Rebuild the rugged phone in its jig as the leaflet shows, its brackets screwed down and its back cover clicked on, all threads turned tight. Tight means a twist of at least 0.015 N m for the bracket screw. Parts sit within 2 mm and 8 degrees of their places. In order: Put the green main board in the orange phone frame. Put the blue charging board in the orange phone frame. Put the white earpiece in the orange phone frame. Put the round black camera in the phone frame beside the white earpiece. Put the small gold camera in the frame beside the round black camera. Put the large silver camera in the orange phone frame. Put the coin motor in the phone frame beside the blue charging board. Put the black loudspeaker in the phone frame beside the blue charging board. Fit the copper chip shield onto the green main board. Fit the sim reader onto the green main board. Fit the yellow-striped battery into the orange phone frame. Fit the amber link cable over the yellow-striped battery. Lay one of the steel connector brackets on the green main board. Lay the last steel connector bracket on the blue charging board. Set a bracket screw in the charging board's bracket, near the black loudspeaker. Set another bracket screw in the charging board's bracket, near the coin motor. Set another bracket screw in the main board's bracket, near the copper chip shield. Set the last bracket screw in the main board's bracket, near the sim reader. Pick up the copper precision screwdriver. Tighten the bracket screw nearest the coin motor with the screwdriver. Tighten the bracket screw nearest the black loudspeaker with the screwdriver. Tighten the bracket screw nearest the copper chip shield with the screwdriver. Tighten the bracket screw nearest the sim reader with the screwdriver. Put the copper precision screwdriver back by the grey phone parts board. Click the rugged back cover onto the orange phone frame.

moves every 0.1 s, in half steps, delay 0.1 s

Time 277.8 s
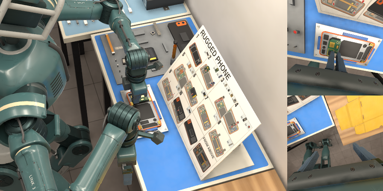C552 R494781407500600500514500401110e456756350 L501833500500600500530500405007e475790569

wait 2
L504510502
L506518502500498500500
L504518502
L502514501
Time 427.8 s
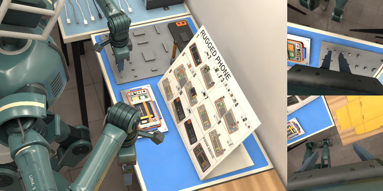C552 R494781407500600500514500401110e456756350 L486832539500600500470500595024e448773603

L501504498
hold
L500500500
hold
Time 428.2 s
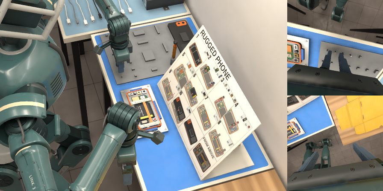C552 R494781407500600500514500401110e456756350 L486834539501600501470500595024e448774603

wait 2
L500506500
L499510502
L499512502
L500512500500500500489
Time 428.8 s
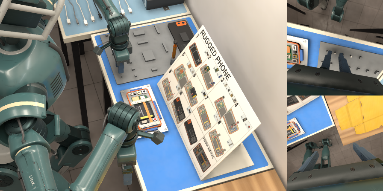C552 R494781407500600500514500401110e456756350 L486835539501600501470500595024e448774603

hold
L500506500
hold
hold
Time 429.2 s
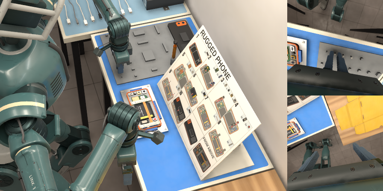C552 R494781407500600500514500401110e456756350 L486837539501600501470500595013e448775603

hold
L500500500500500500487
hold
hold
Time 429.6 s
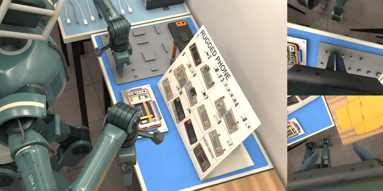C552 R494781407500600500514500401110e456756350 L486837539501600501470500595004e448775603

hold
hold
hold
L500488500
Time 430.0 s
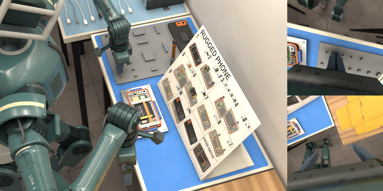C552 R494781407500600500514500401110e456756350 L486837539501600501470500595004e448775603

L502478496
L514472478
L529474454e555492469
L548482425e586496444
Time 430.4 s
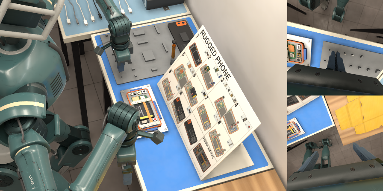C552 R494781407500600500514500401110e456756350 L488832536501600500470500595004e450774602

L562494403
L569500392
L569500392
L569500391
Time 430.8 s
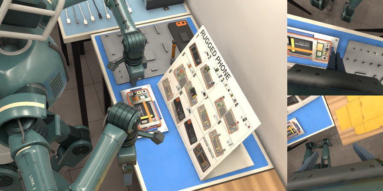C552 R494781407500600500514500401110e457756350 L502831512500600501470499595004e473775581

L569500391
L567500396
L561500405
L551502422
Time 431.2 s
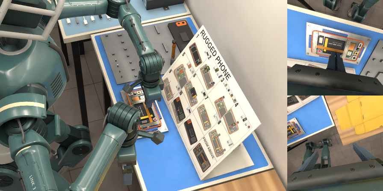C552 R494781407500600500514500401110e457756350 L514831492500600501470499595004e483776563

L542504440
L527506464
L515508480e505494478
L506506492e501496492
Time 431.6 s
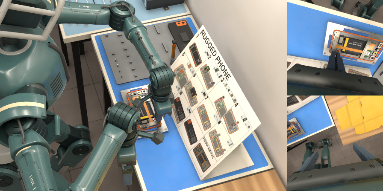C552 R494781407500600500514500401110e457756350 L521832480500600501470499595004e487776547

hold
hold
hold
hold
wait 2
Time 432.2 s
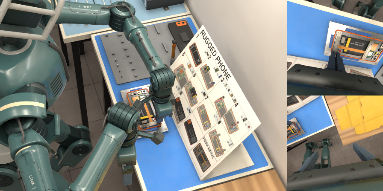C552 R494781407500600500514500401110e456756350 L522832480501600500470500595004e487776546

L502504501
L501508503
L499510502
L500510500
hold
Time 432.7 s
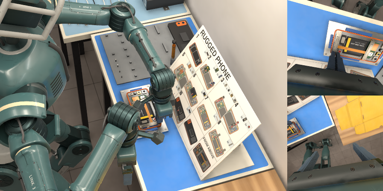C552 R494781407500600500514500401110e456756350 L522834480500600500470500595004e487777546

hold
hold
L500500500500500500511
hold
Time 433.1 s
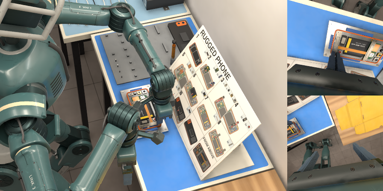C552 R494781407500600500514500401110e456756350 L522834480500600500470500595004e487777546

hold
hold
L499498502500500500510
L498492504
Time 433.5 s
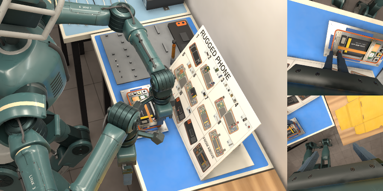C552 R494781407500600500514500401110e456756350 L522834480500600500470500595015e487777546

L495484511
L479488534
L463494560
L451500583
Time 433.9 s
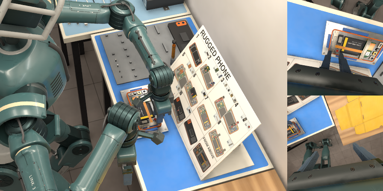C552 R494781406500600500514500401110e456756350 L520832483501600500470500595025e486776550

L444500593
L440500598e453494604
L439498600
L439498600
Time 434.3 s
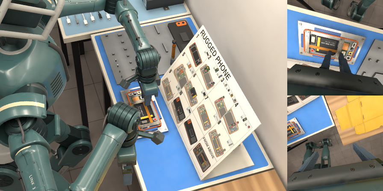C552 R494781407499600500514500401110e456756350 L509832502501600500470500595025e479776571

L439500600
L440500598
L441500596
L446500588
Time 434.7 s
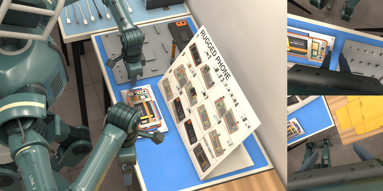C552 R494781407500600500514500401110e456756350 L496832524501600500470500595025e463775592

L452500580
L463504565
L472506549
L483510530
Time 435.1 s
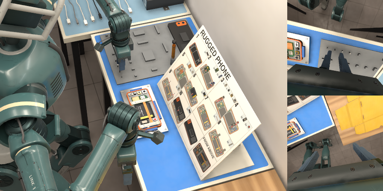C552 R494781407500600500514500401110e456756350 L485832542501600500470500595025e443772606

L492512514
L498508506
hold
L500500500
